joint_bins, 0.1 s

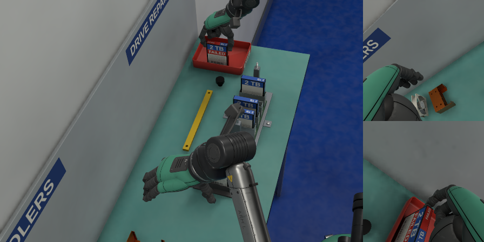R joints -49 123 42 76 102 -40 15, 637 -422 94, -2 -1 -100, 100 -2 -2, 44, tips 15 6 124, 15 86 124, 6 45 62, -10 43 56, -22 42 51. L joints 93 53 -51 110 68 -99 46, 523 211 273, 0 0 -100, -100 0 0, 96, tips 15 12 123, 21 -106 124, 4 -106 125, -13 -107 122, -28 -104 102. Torso joints 222. Camera 304 638 1044, 27 -59 -76, -94 -32 -9

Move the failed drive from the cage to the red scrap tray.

127 127 129 126 130 128 125 77 128 128 128 128 128 128 128 128 128 128 128 128 128 128 128 128 128 128 128 128 128 128 255 128 128 128 128 128 128 128 128 128 128 128 128 128 128 128 128
